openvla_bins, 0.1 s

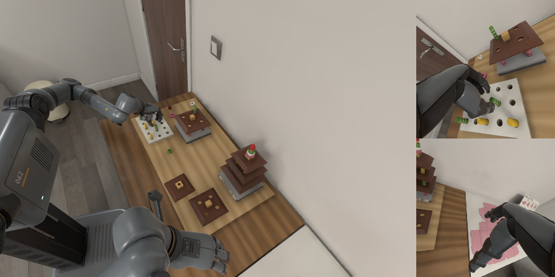R -24 282 505, -5 64 76, 100 8 0, 96, tips 17 -13 122, 29 106 123, 6 107 125, -18 107 121. L -274 -87 1056, -4 62 78, -57 63 -53, 29, tips 17 -24 123, 26 -69 125, 6 -70 124, -13 -40 67. Base. Camera 1664, 5 -64 -77

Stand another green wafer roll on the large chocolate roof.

128 128 128 128 128 128 255 128 128 128 128 128 128 128 128 128 128 128 128 128 128 128 128 128 128 78 128 128 128 128 128 128 128 128 128 128 128 128 128 128 128
